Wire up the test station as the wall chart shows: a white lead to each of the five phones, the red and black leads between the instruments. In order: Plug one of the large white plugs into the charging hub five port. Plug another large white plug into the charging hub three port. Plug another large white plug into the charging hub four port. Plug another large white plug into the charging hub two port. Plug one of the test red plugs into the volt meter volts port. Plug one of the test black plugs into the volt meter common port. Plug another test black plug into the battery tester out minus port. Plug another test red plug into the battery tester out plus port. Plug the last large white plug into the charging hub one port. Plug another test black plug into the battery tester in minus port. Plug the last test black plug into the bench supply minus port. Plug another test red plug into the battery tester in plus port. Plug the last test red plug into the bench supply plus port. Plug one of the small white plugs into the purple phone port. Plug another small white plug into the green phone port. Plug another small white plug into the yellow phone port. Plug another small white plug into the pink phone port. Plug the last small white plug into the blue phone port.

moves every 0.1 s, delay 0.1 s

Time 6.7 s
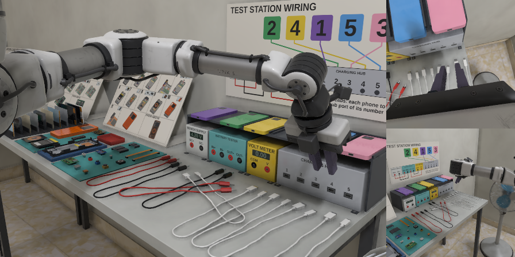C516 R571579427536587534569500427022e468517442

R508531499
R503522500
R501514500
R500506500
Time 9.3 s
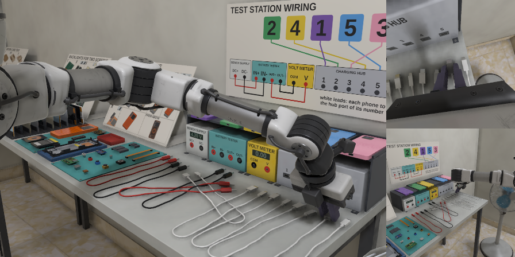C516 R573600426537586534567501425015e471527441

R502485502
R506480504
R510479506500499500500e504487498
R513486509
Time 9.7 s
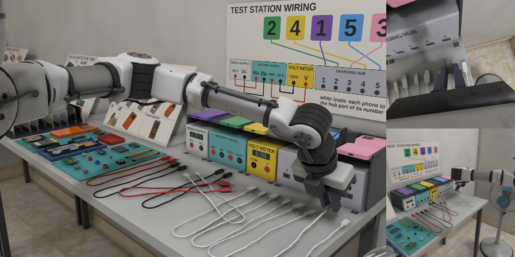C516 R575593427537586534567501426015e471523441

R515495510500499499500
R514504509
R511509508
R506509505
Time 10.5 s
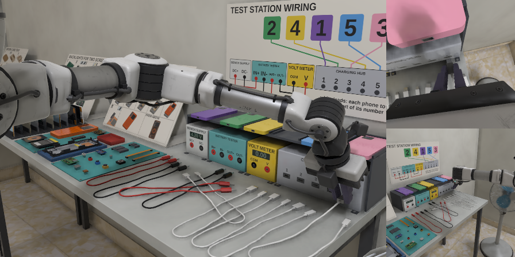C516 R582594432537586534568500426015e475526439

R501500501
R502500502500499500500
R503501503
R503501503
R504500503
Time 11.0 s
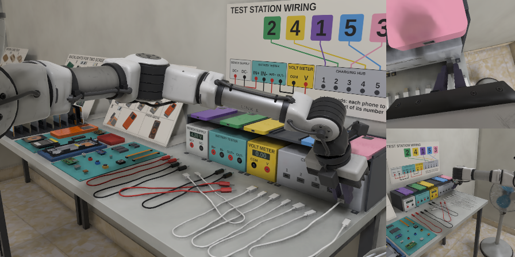C516 R583594433537586535568500427015e476526438

R504499504
R505499505500500500500
R506500505
R506500506
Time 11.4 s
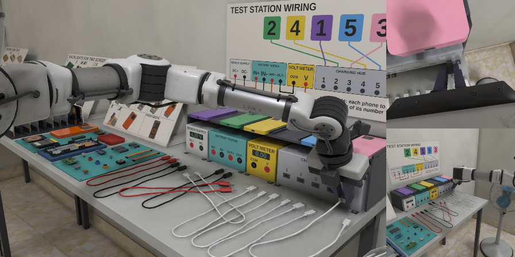C516 R584594434535587534568501427015e477526437

R507500506
R506500506e502496499
Re502497499
hold
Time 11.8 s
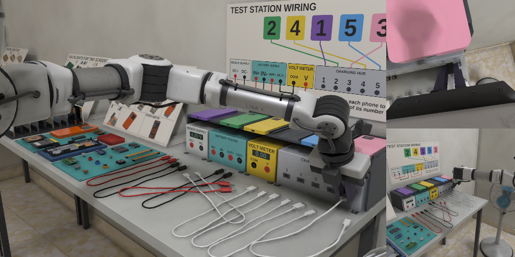C516 R584594435535587534568501427015e478526437

hold
hold
R503500503
R502500502
R501500501
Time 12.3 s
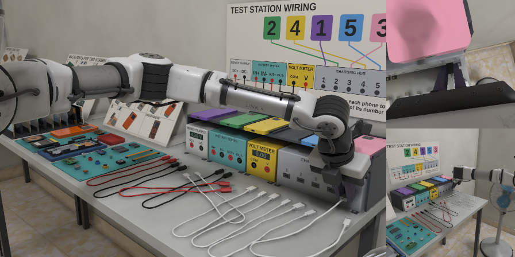C516 R584594435536587534568501427015e477526437

R500500500
hold
hold
R500500499500500500510
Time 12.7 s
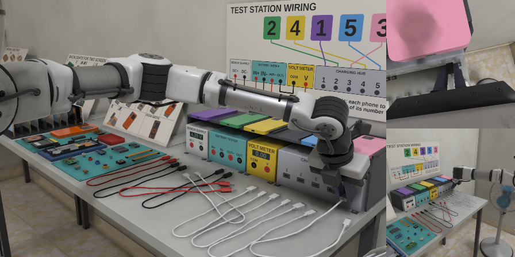C516 R584594435537586535568500427015e477526437

R500500499500500500507
hold
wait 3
R499499500
R499497500
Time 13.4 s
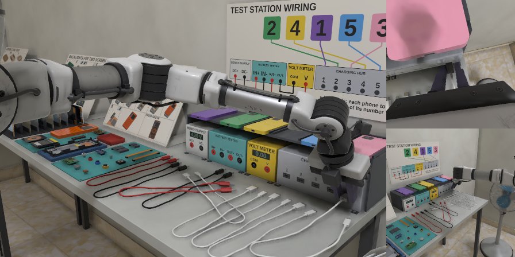C516 R584594434537586534568500427022e477526437

R497493498
R494489497
R488485498500502500500
R480484501500505500500e479488513
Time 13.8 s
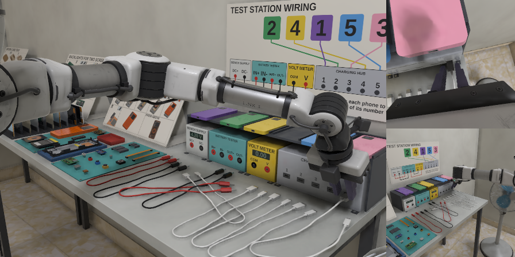C516 R582591433537586534568500427022e474524439

R472488504500507500500
R464495507500510501500
R464503508500511501500e459496517
R468511508500509500500e464498513
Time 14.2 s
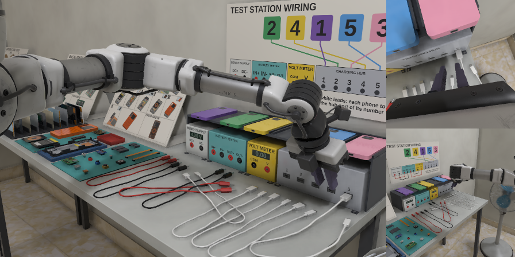C516 R569586436541586530558501419022e458520447

R476514506499507500500e473504510
R485512504499504500500
R493508502500502500500
hold
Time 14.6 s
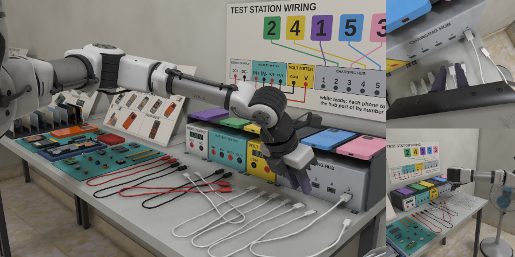C516 R560591438543586525551500414022e450522450

hold
hold
R499504500500499501500
R498508500500498501500
R498512499500498500500
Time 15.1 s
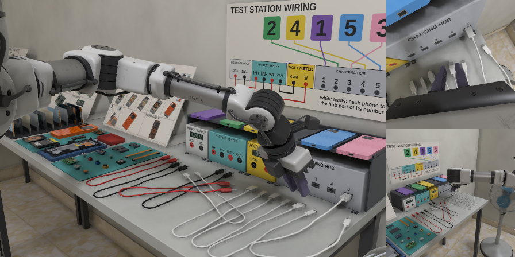C516 R560593438543587526551501414022e450523450

R499515498499497500500
R499515499
R499512500
R500508500
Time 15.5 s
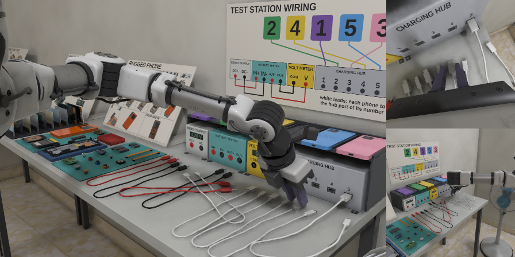C516 R559599437542587527554500416022e451527449

R500505500e503501499
R500503500e500499500
Re501497500
hold
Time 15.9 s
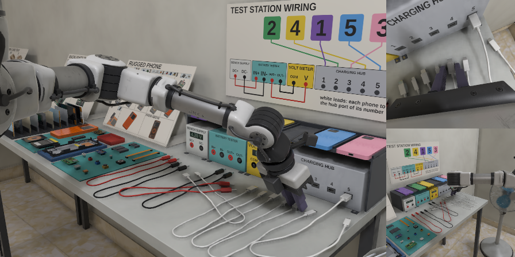C516 R559601437542587527554500416022e451527449

hold
R500500500500500500478
hold
hold
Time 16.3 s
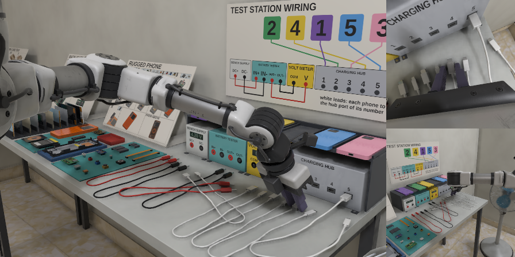C516 R559601437542587527554500416019e451527449

hold
hold
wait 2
R500498500
R501494500
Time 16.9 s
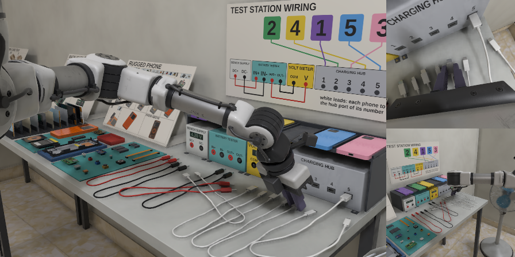C516 R559601437542587527554500416015e451527449

R501488501
R502483502500498500500
R506479506500496500500
R510479510500494500500
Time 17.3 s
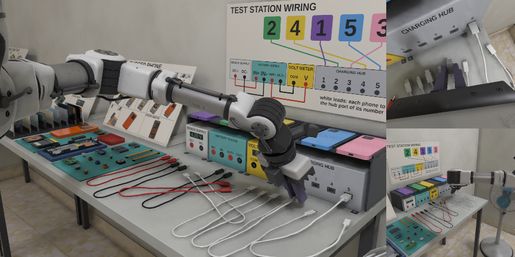C516 R560594439541587528556500417015e452524449

R513487514500491500500
R515496516500491500500e516497495
R513505514500492500500
R509510510500494500500
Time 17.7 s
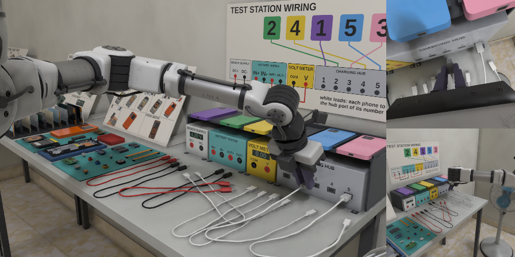C516 R566591445537587532566500425015e458523447

R506509505
R503505503
hold
R500501500
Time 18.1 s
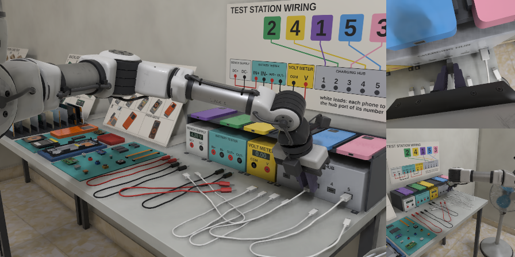C516 R568594446536587533568500427015e460525446

hold
hold
hold
R501500501
R503500503501499500500
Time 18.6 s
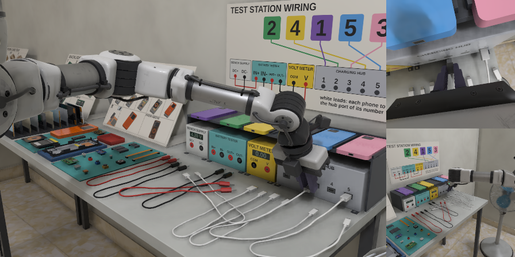C516 R568594447536587533568500427015e460525446

R504500503
R503500503
R503500504
R504500505
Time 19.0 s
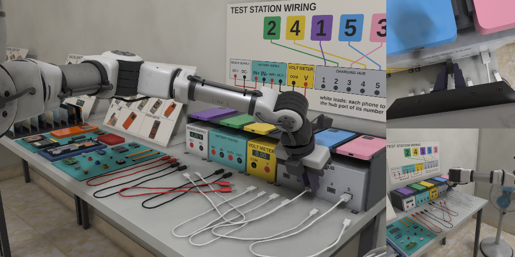C516 R569594448535587534569501427015e462525446

R505500505
R506500506
R506500506
R506500506
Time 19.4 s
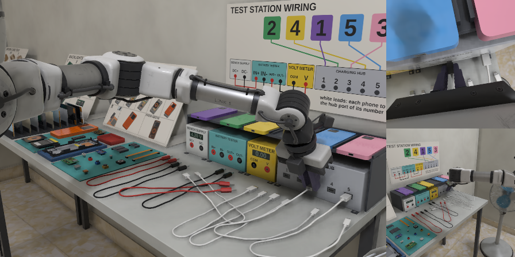C516 R571594449535587534569501427015e463525445

R504500504
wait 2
R503500503
R501500501
R500500500
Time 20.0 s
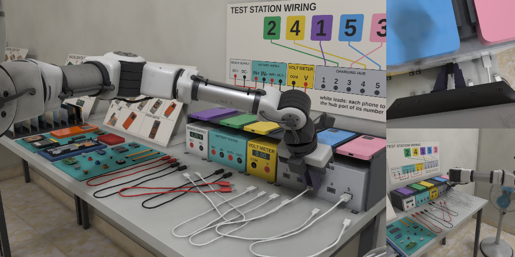C516 R571594449535587534569501427015e463525445

R499500499
hold
hold
R499500499500500500510
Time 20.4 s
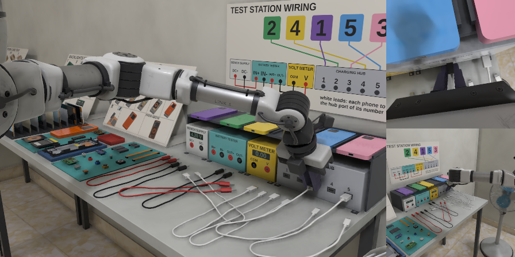C516 R571594449536587535569501427015e462526445

R499500499500500500507
hold
hold
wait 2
R500499500
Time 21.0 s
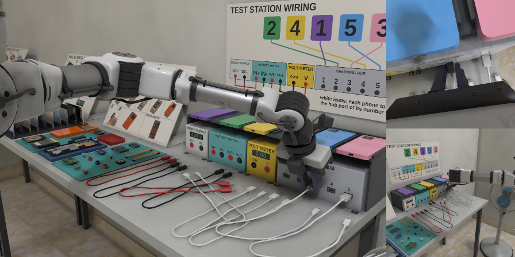C516 R570594449536587535569501427022e462526445

R499497499
R497494498e498493501
R495490497
R490486497
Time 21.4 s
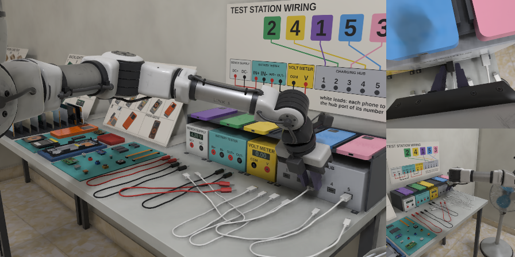C516 R569592448536587535569501427022e461523446

R484485498
R476488500
R469494503500499500500
R467502505
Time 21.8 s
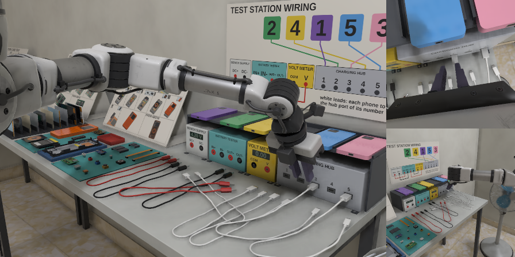C516 R561587448536587535569500427022e451521449

R471510505
R478514503
R487512502500499500500e491498502
R493507501
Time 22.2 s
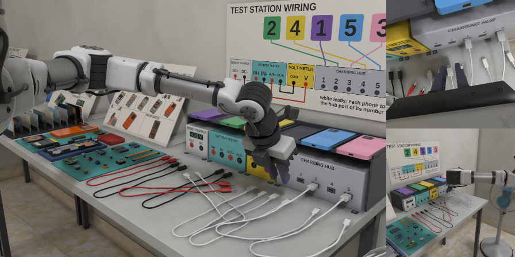C516 R550591450536586535569500428022e442522451

hold
R500501500
hold
R500500500
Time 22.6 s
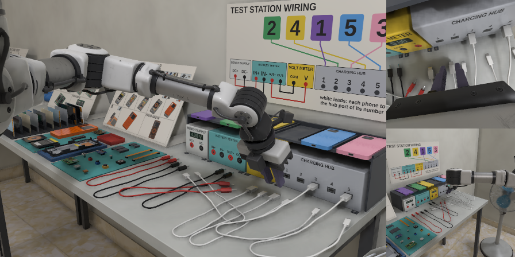C516 R549592450536586535570500428022e442522451

R499502500
R499505500500501500500
R499510500
R499514499500502500500
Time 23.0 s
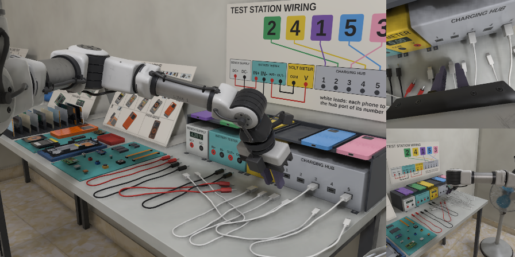C516 R548593450536586535569500428022e442523451

R499515499
R499514500
R499511500e501503500
R500507499
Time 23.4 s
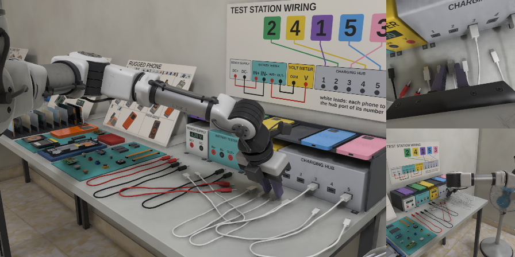C516 R548600450537586534568500427022e442526451

R500503499
R500501500
hold
hold
R500500501500500501478
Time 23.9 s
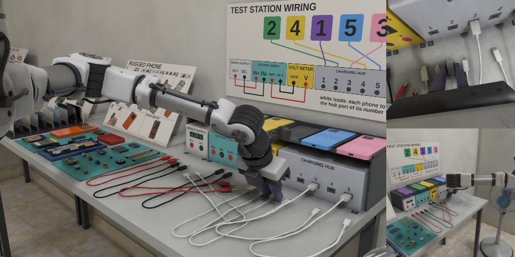C516 R548601449537586534568500427022e442526451

hold
R500500500500500500500
hold
hold
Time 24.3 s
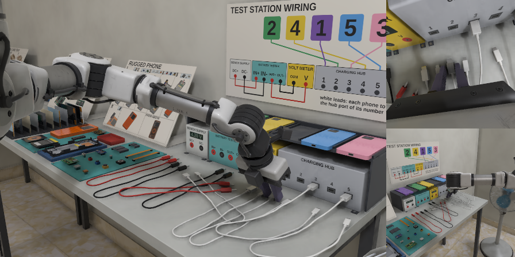C516 R548601449536587534568501427015e442526451

hold
hold
R500498500
R501494500
R503487499
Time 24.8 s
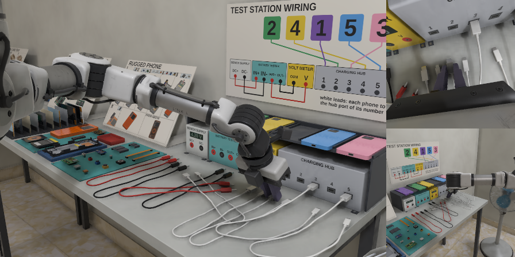C516 R548600449536587534568501427015e442526451

R507482497
R514479494
R522478491e521488496
R531481487
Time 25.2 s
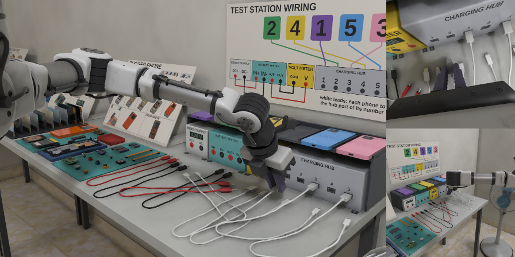C516 R553592448536587534568500427015e447522450

R537488485
R538500484e537503489
R535507486e534503487
R526511491
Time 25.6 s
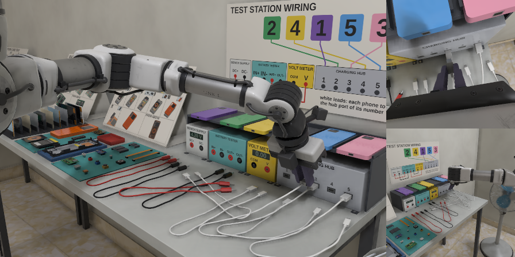C516 R568589441536587534568501427015e463522445

R518512495
R510510498500500499500
R504506500
R501502500
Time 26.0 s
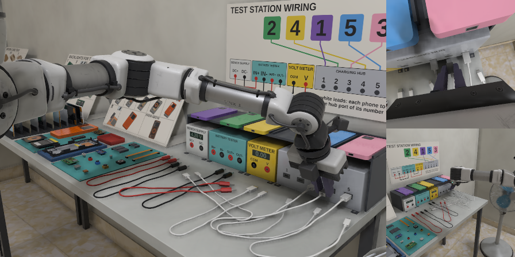C516 R575594439536587534568501427015e468525443

hold
hold
hold
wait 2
R501500501
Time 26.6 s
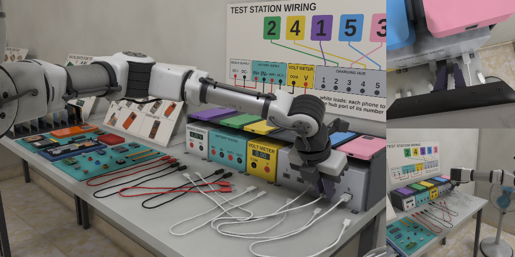C516 R575594439536587534568500427015e468525443

R502500502
R502500503
R503500503
R504500504
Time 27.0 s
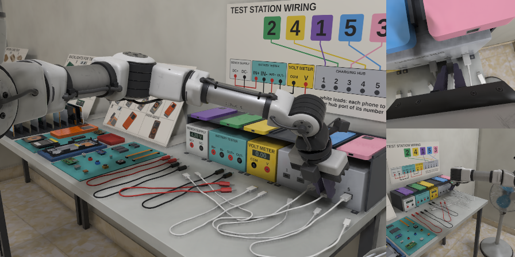C516 R576594440536587534568501427015e468526442

R504500504
R504500505
R505500505
R506500506
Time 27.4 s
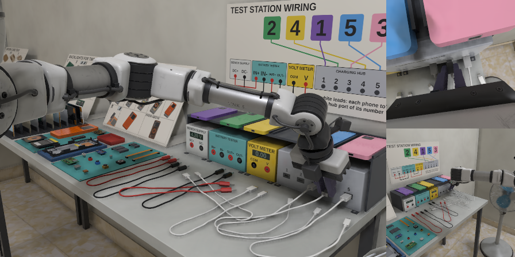C516 R577594441536587534568501427015e469526442

R507500506
R507500506501500498500
R504500504
hold
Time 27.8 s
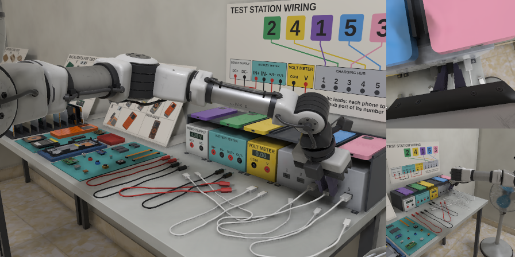C516 R577594442535587534568501427015e470526442

hold
R503500503
R501500501
R500500500
R499500499
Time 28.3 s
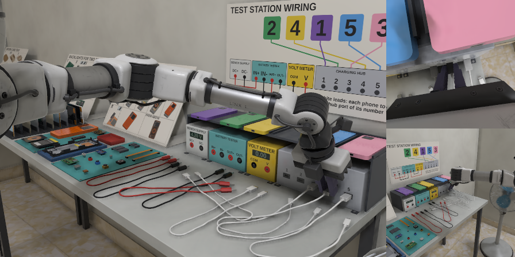C516 R577594442536587534568500427015e469526442

hold
hold
R499500499500500500510
R499500499500500500507
hold
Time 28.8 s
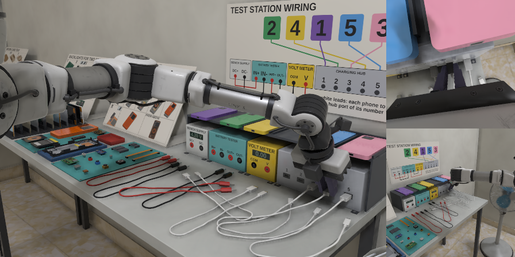C516 R577594442537586535568500427015e469526442

hold
hold
hold
R500499500e500495500
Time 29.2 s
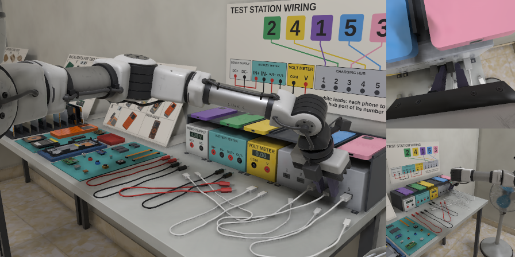C516 R577594441537586535568500427022e469526442

R499497499
R497493497
R494489497
R489486500
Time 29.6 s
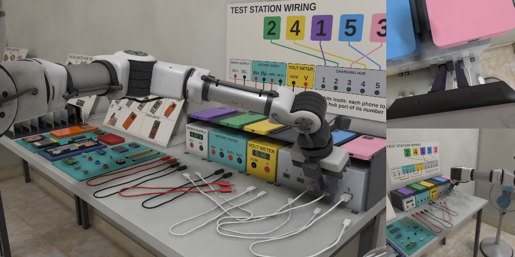C516 R576591441537586535568500427022e468524443

R482484504
R474486510
R467490516
R461494521e460489513
